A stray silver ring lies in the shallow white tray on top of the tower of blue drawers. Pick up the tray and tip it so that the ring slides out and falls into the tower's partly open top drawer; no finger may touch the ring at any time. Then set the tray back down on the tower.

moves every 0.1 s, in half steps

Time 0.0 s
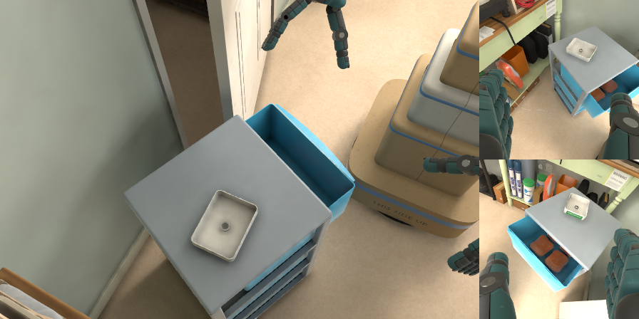C563 R529719432473559424404477516156t500404681i543593684m514593684r486593684l457593684e557635551 L584697319423563492488498599156t500597680i543407683m514407683r486407683l457407683e679693382

R502496502 L502496502
R493494491497506496500t500506500i500494500m500494500r500494500l500494500
R478494473492516489500t500511500i500489500m500489500r500489500l500489500
R463496452487522482500t500511500i500489500m500489500r500489500l500489500
R451500436485526480500t500502500i500501500m500501500r500501500l500501500 L502498500
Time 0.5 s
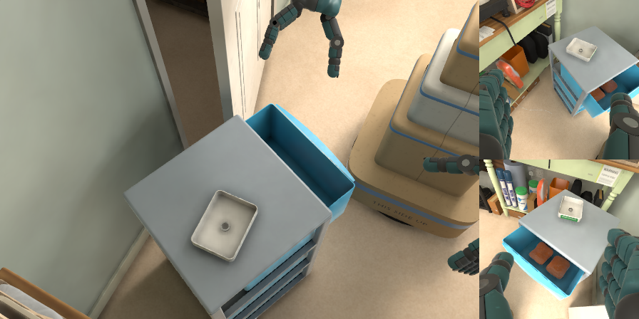C563 R523719424470557424405489529142t500414681i543582684m514582684r486582684l457582684e558644549 L584697319423564492488498599156t500597680i543407683m514407683r486407683l457407683e679693382

R441504421488524483500t500510502i500497501m500497501r500497501l500497501
R437508409490518487500t500502499i500497500m500497500r500497500l500497500
R438514401493512493500i500497499m500497499r500497499l500497499
R442516399496506499500t500497499i500502499m500502499r500502499l500502499
R444518399498500502500t500508502i500497501m500497501r500497501l500497501
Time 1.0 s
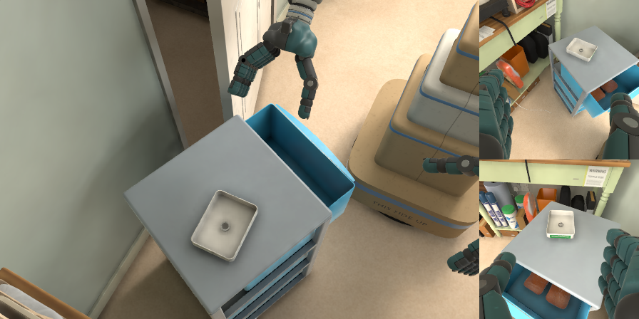C563 R506724398465554423409499541140t500416681i543582684m514582684r486582684l457582684e559674529 L584697318423564492488498599156t500597680i543407683m514407683r486407683l457407683e679693382

R446520398501498508500t500500499i500499500m500499500r500499500l500499500
R448522396504496512500t500506501i500497500m500497500r500497500l500497500
R452524395504494514500t500512502i500495501m500495501r500495501l500495501
R454526395504494514500t500497499i500501500m500501500r500501500l500501500
R454528395506494515500i500502499m500502499r500502499l500502499
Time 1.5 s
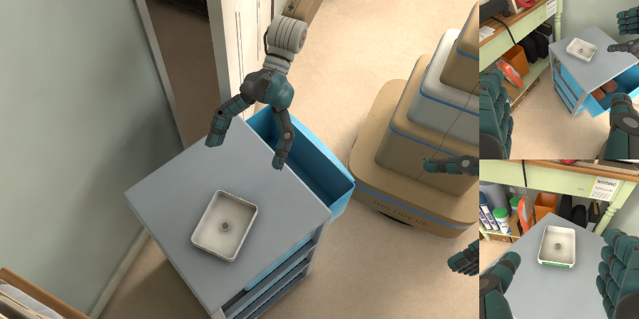C563 R492732369465552422407490535130t500423682i543578684m514578684r486578684l457578684e557691496 L584697318423564492488498599156t500597680i543407683m514407683r486407683l457407683e679693382

R454528395508494515500
R454532397508496517500
R459534407508496515500
R465532418508498515500
R473526435508500513500
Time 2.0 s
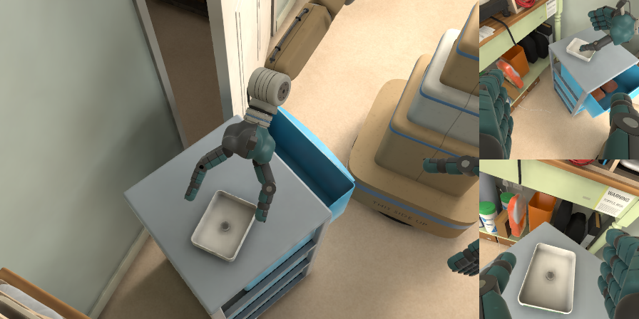C563 R481741342463552423407476529137t500417681i543580683m514580683r486580683l457580683e553691462 L584697318423564492488498599156t500597680i543407683m514407683r486407683l457407683e679693382

R483522452507500509500
R489514475505502507500
R495504495
hold
hold
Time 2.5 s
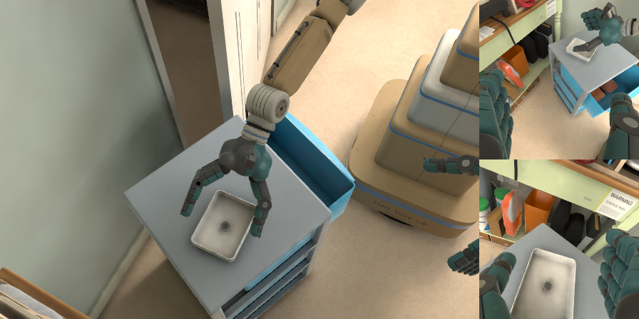C563 R478744337461553425408472528137t500417681i543580683m514580683r486580683l457580683e553688452 L584697319423564492488498599156t500597680i543407683m514407683r486407683l457407683e679693383

hold
R502496502
R504498501 L504498501
R504508501e496506488 L504508501e499508494
R504524501e496524488 L502526502e497526492
R504538501e496538488 L502540502e497538492
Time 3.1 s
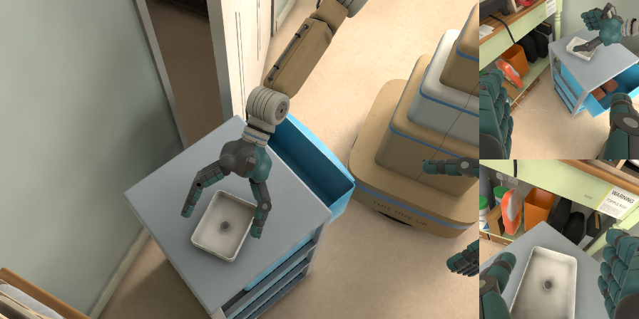C563 R478748337460553425408472528137t500417681i543580683m514580683r486580683l457580683e553691451 L584700319423564492488498599156t500597680i543407683m514407683r486407683l457407683e679696383

R502536502e495540491 L502538502e497540492
R502522502e495530493 L502526502e497532490
R502506502e495514491 Le497514490
hold
hold
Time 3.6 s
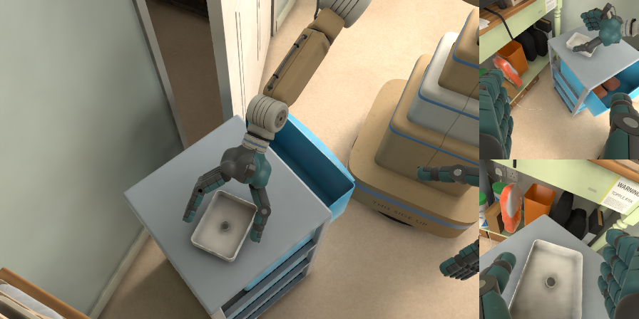C563 R478754337460553425408472528137t500417681i543580683m514580683r486580683l457580683e553698452 L584706319423563492488498599156t500597680i543407683m514407683r486407683l457407683e679703382

hold
L502500500
R504496501t500501499i500497500m500497500r500497500l500497500
R508498503t500504499i500495500m500495500r500495500l500495500
R511500507t500499500i500499500m500499500r500499500l500499500
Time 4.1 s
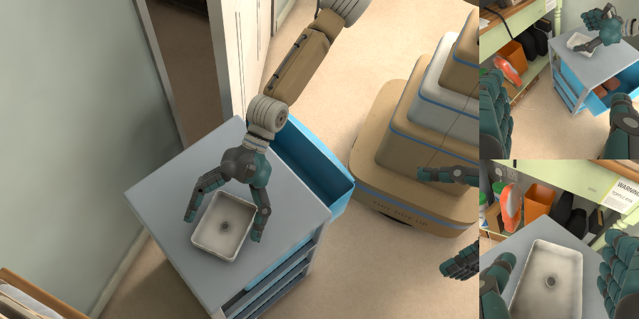C563 R478755337460553425408472528134t500418680i543578683m514578683r486578683l457578683e553698452 L584707318423564492488498599156t500597680i543407683m514407683r486407683l457407683e679703382

R511510507t500506502i500497501m500497501r500497501l500497501
R509518507t500502500i500499500m500499500r500499500l500499500
R509522505t500506501i500497501m500497501r500497501l500497501
R506518501t500511502i500495501m500495501r500495501l500495501
R504510501t500516502i500493501m500493501r500493501l500493501
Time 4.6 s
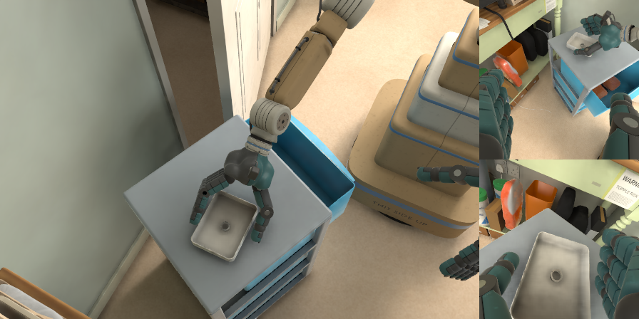C563 R480760338460553425408472528124t500424682i543574684m514574684r486574684l457574684e554699451 L584707318423564492488498599156t500597680i543407683m514407683r486407683l457407683e679703382

Rt500497499i500502499m500502499r500502499l500502499
Ri500504499m500504499r500504499l500504499
hold
hold
hold
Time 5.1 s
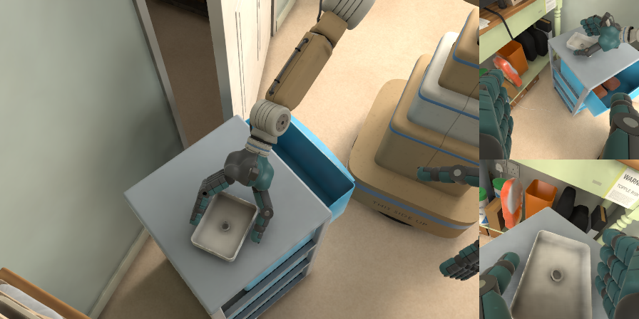C563 R480761338460553425408472528127t500422681i543575684m514575684r486575684l457575684e554699451 L584707318423564492488498599156t500597680i543407683m514407683r486407683l457407683e679703382

R504492501
R508488501
R508488501
hold
hold
Rt500505500i500495500m500495500r500495500l500495500
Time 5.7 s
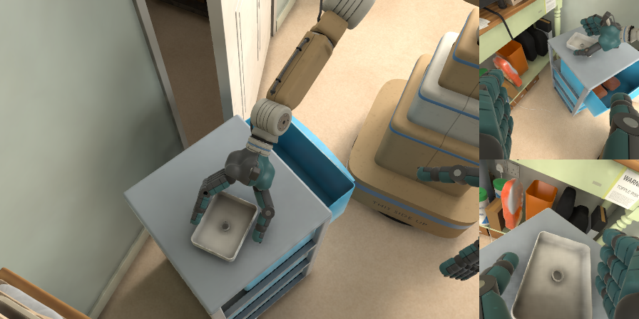C563 R480760338460553425408472528128t500422681i543575684m514575684r486575684l457575684e555699451 L584707318423564492488498599156t500597680i543407683m514407683r486407683l457407683e679703382

Rt500510500i500489500m500489500r500489500l500489500
Rt500511500i500488500m500488500r500488500l500488500
Rt500511500i500489500m500489500r500489500l500489500
Rt500511500i500489500m500489500r500489500l500489500
Rt500506500i500489500m500489500r500489500l500497500
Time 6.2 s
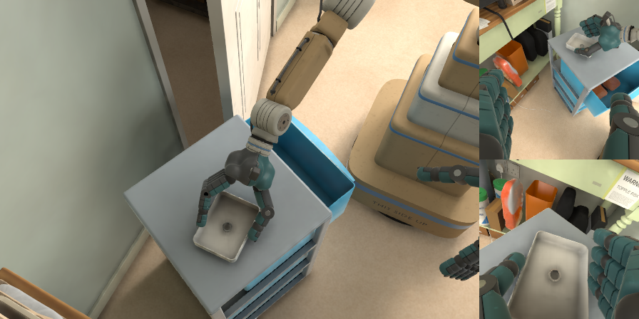C563 R480760338460553425408471528103t500432681i543561684m514561684r486561684l457561684e555699451 L584707318423564492488498599156t500597680i543407683m514407683r486407683l457407683e679703382

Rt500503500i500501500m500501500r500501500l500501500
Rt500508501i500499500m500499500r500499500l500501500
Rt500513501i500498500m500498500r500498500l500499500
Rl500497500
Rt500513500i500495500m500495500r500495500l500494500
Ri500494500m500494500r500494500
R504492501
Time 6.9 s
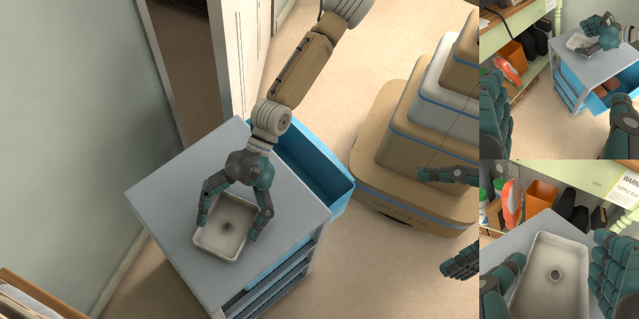C563 R480760338460553425408471528102t500434681i543562684m514562684r486562684l457562684e555699451 L584707318423564492488498599156t500597680i543407683m514407683r486407683l457407683e679703382

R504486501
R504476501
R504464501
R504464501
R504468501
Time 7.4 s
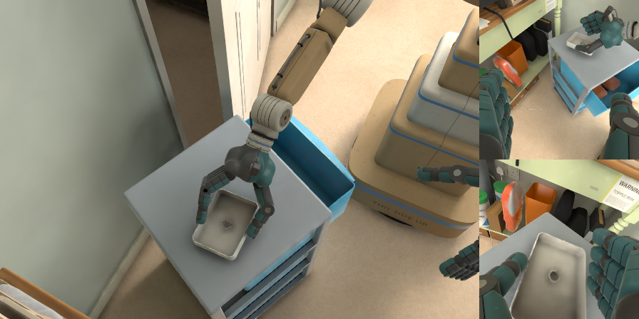C563 R480755338460553425408472529093t500439681i543558684m514558684r486558684l457558684e554700454 L584706319423564492488498599156t500597680i543407683m514407683r486407683l457407683e679703382

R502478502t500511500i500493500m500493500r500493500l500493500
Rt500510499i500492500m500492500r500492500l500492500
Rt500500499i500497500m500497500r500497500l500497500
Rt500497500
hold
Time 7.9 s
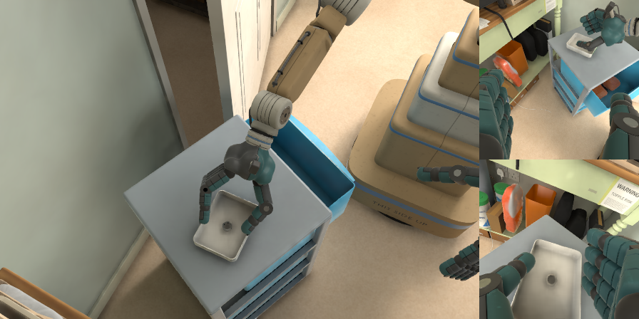C563 R480753338460553425408472528078t500447680i543552684m514552684r486552684l457552684e554700455 L584707318423564492488498599156t500597680i543407683m514407683r486407683l457407683e679703382

Rt500496500i500502500m500502500r500502500l500502500
Rt500491500i500508500m500508500r500508500l500508500
Rt500486500i500513500m500513500r500513500l500513500
Rt500482500i500516500m500516500r500516500l500516500
Rt500481500i500517500m500517500r500517500l500517500
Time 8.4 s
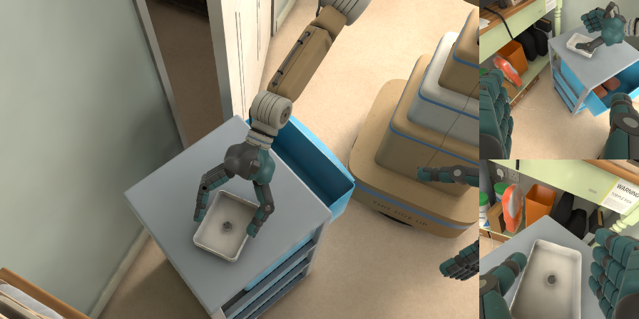C563 R480752338460553425408472528108t500432681i543566684m514566684r486566684l457566684e554700455 L584707318423564492488498599156t500597680i543407683m514407683r486407683l457407683e679703382

hold
hold
hold
R504496501
R504500501
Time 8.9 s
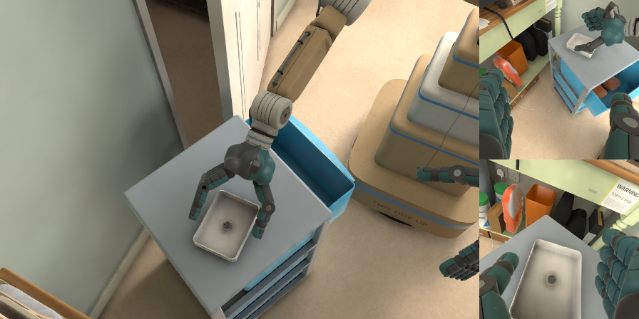C563 R480753338460553425408472528128t500422681i543575684m514575684r486575684l457575684e554700455 L584707318423564492488498599156t500597680i543407683m514407683r486407683l457407683e679703382

R504504501
R506504499
R506506499
R506516499
R506524501
